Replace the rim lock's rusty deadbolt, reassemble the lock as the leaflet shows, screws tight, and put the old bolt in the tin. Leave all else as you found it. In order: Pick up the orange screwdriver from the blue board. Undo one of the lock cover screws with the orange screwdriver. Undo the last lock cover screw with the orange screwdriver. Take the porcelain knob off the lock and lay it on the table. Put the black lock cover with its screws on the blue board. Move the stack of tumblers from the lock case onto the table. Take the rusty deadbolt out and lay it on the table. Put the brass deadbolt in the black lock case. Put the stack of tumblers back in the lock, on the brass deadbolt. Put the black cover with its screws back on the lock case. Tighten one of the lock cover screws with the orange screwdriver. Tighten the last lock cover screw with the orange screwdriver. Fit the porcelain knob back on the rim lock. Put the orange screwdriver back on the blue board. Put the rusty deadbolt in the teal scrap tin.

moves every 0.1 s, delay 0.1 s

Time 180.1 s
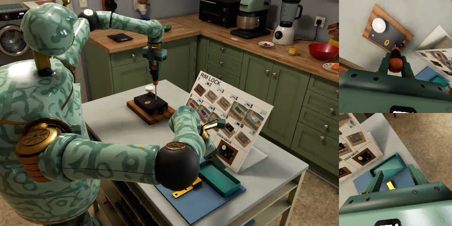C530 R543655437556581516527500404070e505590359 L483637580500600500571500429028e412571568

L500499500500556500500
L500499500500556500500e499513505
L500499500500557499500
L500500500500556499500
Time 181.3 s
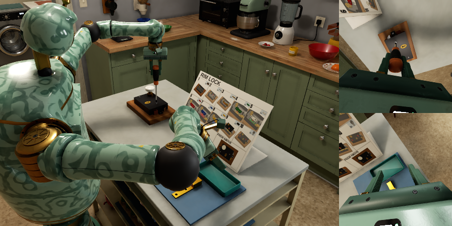C530 R543655437556581516527500404070e505590359 L484637580500600500402500522028e412582572

L500499499500557499500e500497499
L499499499500556499500
L499498499500557499500
L499500499500553500500e500500500
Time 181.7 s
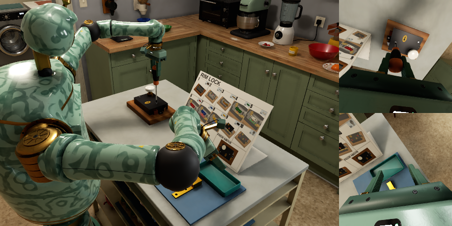C530 R543655437556581516527500404070e505591359 L484637580500600500454500589028e412583572

L499503499500532500500
L499504499500507500500
L499503500500479500500
L500502501500456500500
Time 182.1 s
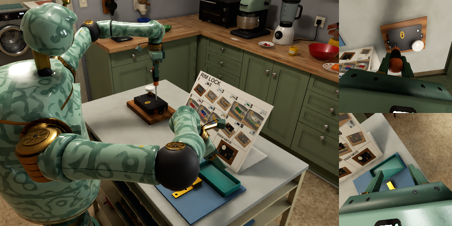C530 R543655437556581516527500404070e505590359 L484638579500600500467500594028e412582572

L500502501500445501500e501494498
L500502501500444501500
L500502501500444501500
L499502501500443500500
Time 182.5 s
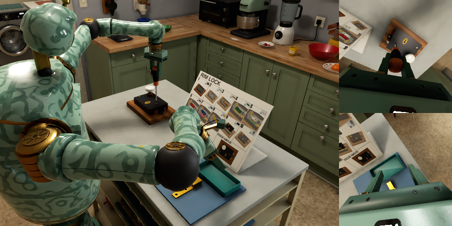C530 R543655437556581516527500404070e505590359 L484638580500600500408500540028e412578570

L499502501500443500500e500496499
L499503501500444501500
L499503501500443501500
L499503501500443501500
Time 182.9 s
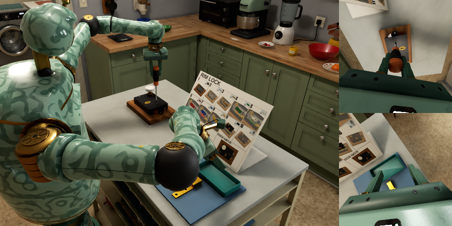C530 R543654437556581516527500404070e505590359 L484637580500600500409500458028e412574569

L499503501500444501500e502491496
L499503501500443501500
L498503500500443501500
L498503500500444501500
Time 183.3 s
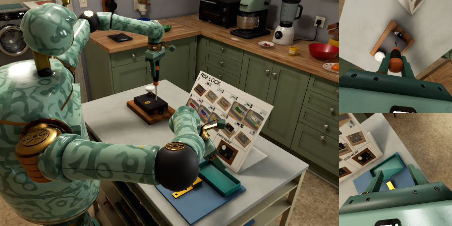C530 R543655437556581516527500404070e505590359 L484637580501600500471500404028e413569567

L498503500500444501500
L499503500500444501500
L499503500500443501500e505491494
L499503500500443501500e502498499
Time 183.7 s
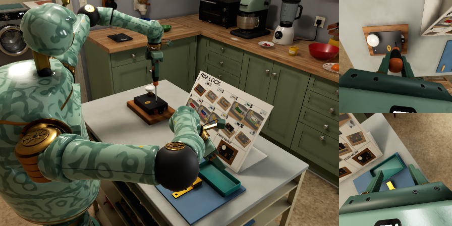C530 R543655437556581516527500404070e505590359 L483637580501600500552500415028e415563563

L499503500500444501500e501500500
L499503500500444501500e501500500
L499503500500444501500e501502501
L499503500500443501500e500502501
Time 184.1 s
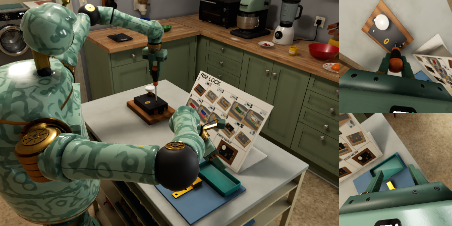C530 R543654437556581516527500404070e505590359 L483637579500600500598500482028e415563563

L499503500500443501500e501501500
L499503500500448501500e502499499
L499503500500467501500
L499503500500488500500
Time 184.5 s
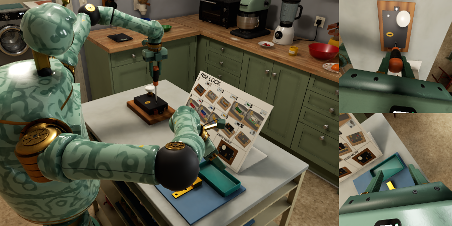C530 R543654437556581516527500404070e505590359 L484637579500600500587500549028e416562563

hold
hold
L499499500
L499495500500500501500
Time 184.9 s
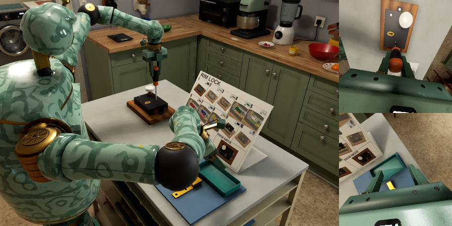C530 R543655437556581516527500404070e505590359 L483637579500600500586499551028e416562563

L499491501500507500500
L498490501500516500500
L496491502500530500500
L494491504500543500500
